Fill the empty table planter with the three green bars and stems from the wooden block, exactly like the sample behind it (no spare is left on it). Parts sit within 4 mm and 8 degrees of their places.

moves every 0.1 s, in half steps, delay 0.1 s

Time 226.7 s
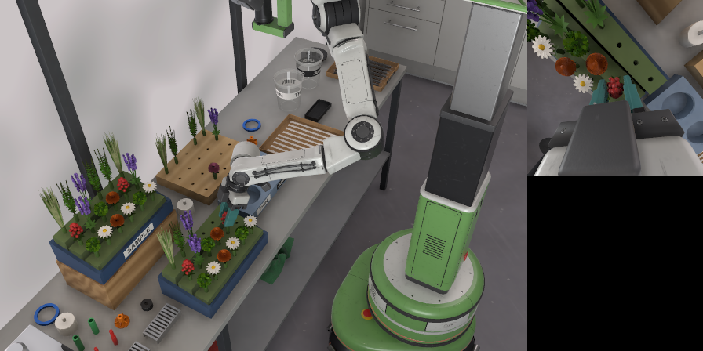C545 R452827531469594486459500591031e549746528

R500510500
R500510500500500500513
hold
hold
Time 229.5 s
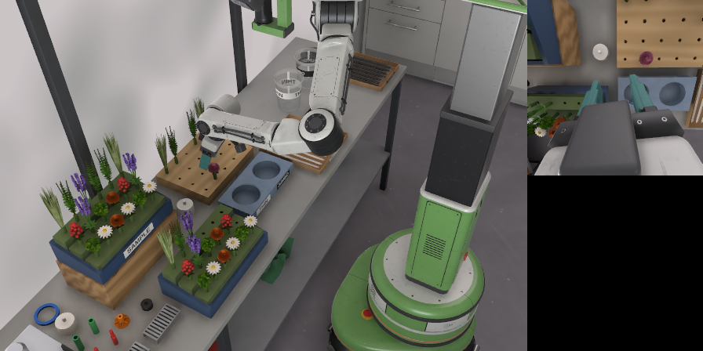C545 R436810581468594513539501592052e521737524

R476494577500538500500
R476494579500538500500
R476494579500538500500
R476494579500536500500
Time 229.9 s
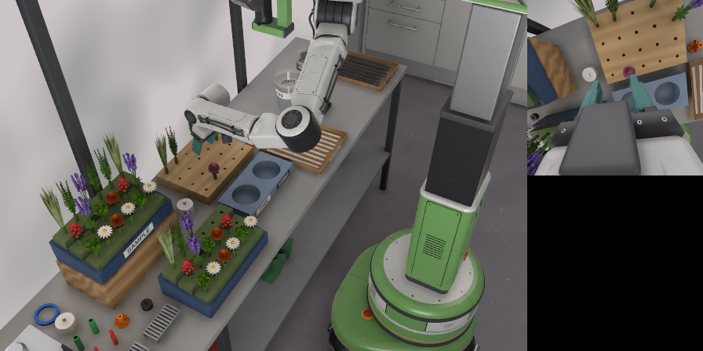C545 R431808598474594521563500578052e507737528

R478494577500538500500
R478494577500538502500
R478494577502538502500e434494537
R478494577502536500500
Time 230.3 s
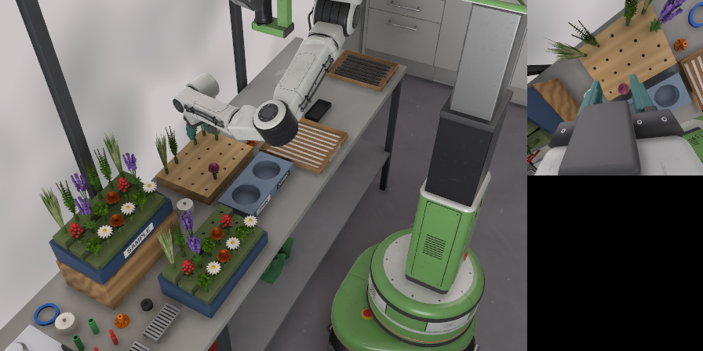C545 R427807614480594527581500558052e493737535

R476494577500536500500
R478494579500538500500
R478494577500538500500
R478494575500538500500
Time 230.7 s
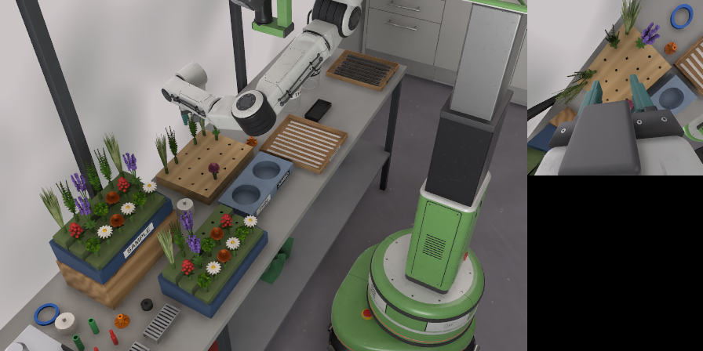C545 R422806630489594532594500534052e479736544

R478494577500538500500
R480492575500536502500
R483494566500532502500
R485496552500526500500e465494548
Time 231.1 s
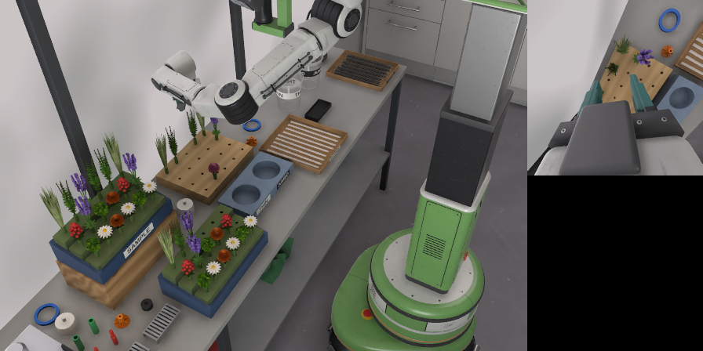C545 R418805645497594534600500508052e467736557

R491498531502514500500e479494528
hold
hold
R500498500500500500500
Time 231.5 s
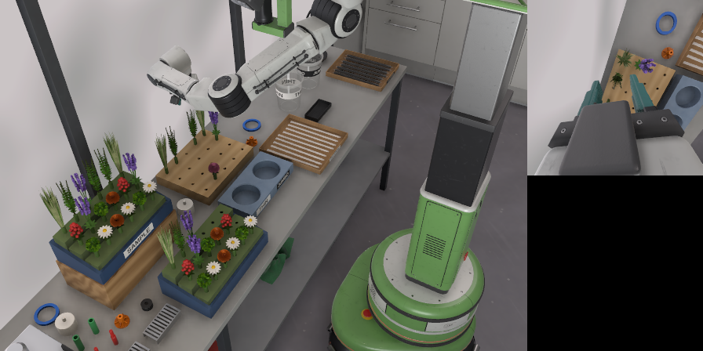C545 R416805651500594535600500499052e462735564

hold
R500510500
R500532498
R502552500
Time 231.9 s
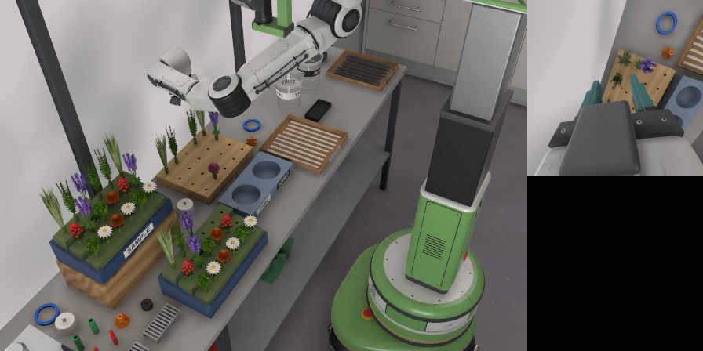C545 R416806651500594535600500499052e462736564

R500564500
R500566500
R500562498
R500550498498500500497e503520514
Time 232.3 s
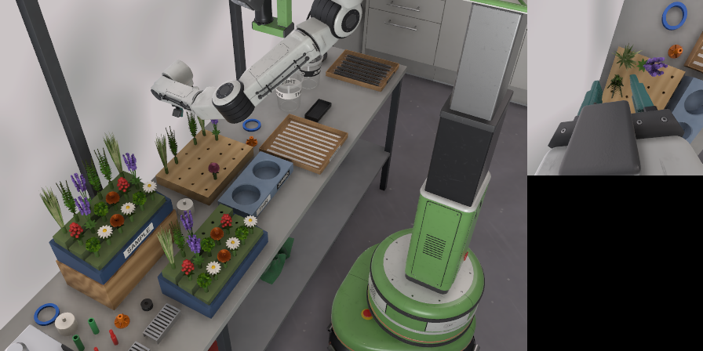C545 R416818651501594535600500499052e464743567

R500540500e501512512
R500524500
R502510502500500502497
hold
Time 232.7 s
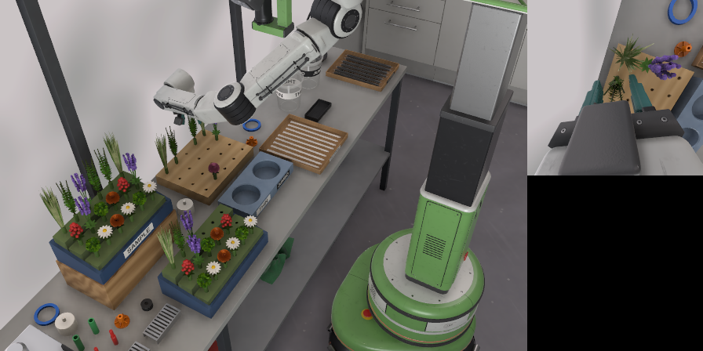C545 R416827651501594534600500499046e465747569

R500500500500500500497
hold
R500500500500500500497
hold
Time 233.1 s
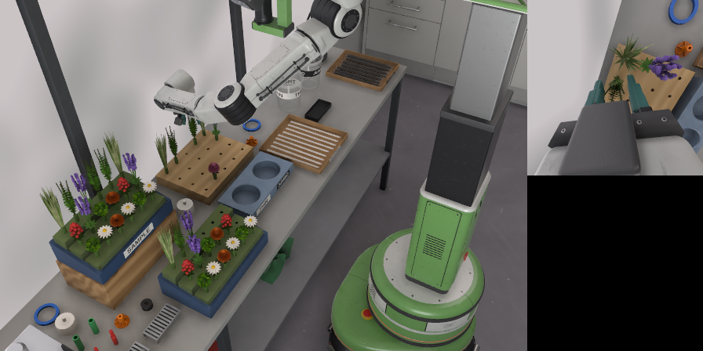C545 R416827651500594534600500498040e465747569

R500498500500500500497
hold
R500498500500500500497
hold
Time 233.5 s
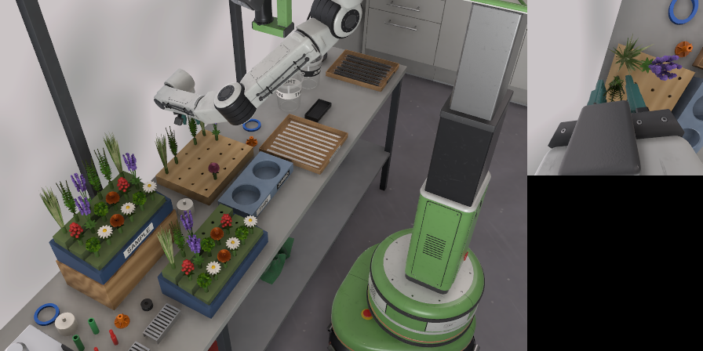C545 R416827651500594534600500498034e465747569

R502500500500500500497
hold
hold
R500500500500500500497
hold
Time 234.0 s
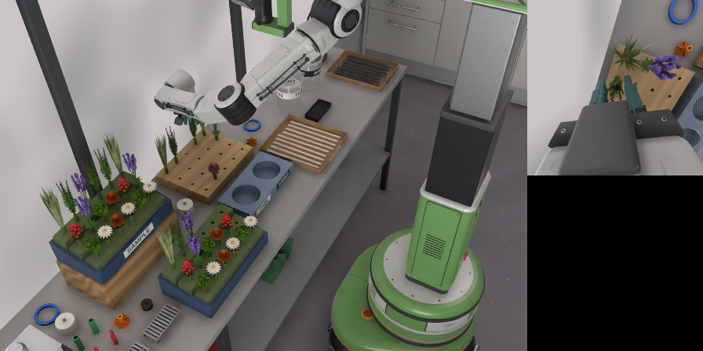C545 R416827651500594534600500498032e465747569

hold
hold
R500474500500500500497
R500446498
R501428492500498500500
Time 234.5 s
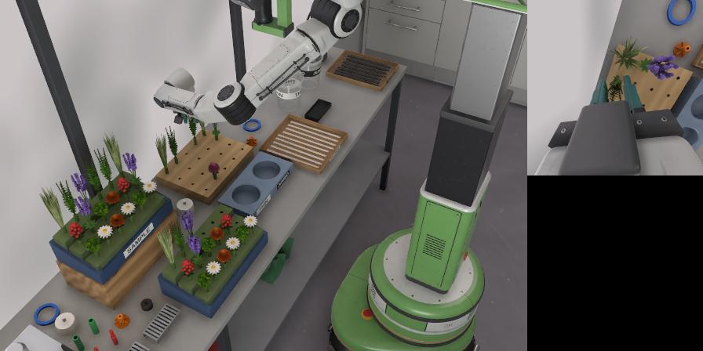C545 R416823651500594534600500498030e465746569

R504430481500494500500e498460466
R504448463500480500500
R506470447500468500500
R507486435500462500500
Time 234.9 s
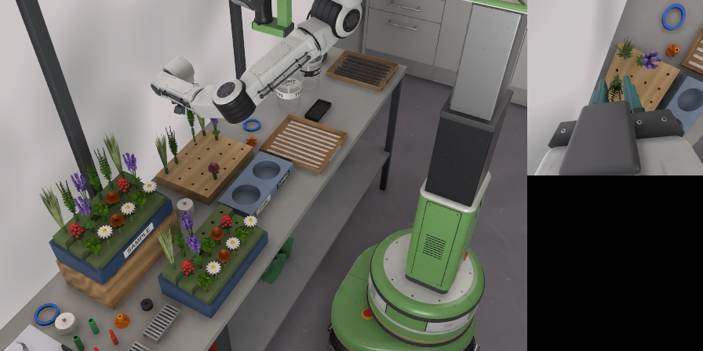C545 R416811645497594534600501508029e465739562

R507490431500462500500
R506490429502462500500
R508490429502462498500e547490447
R508490429500462498500
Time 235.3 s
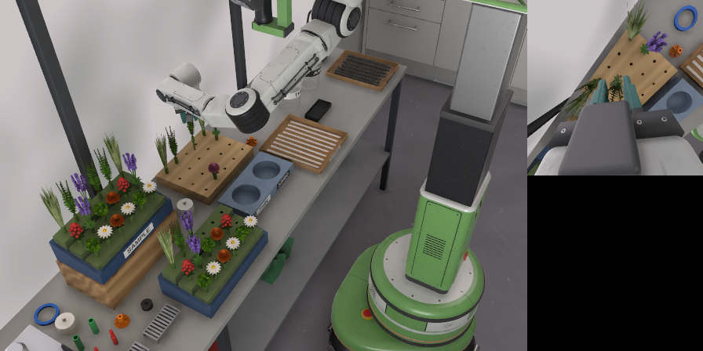C545 R418809631487594532594500535029e474738550

R508490427498462500500
R508490427500462500500
R508490427500462500500
R508490427500462500500
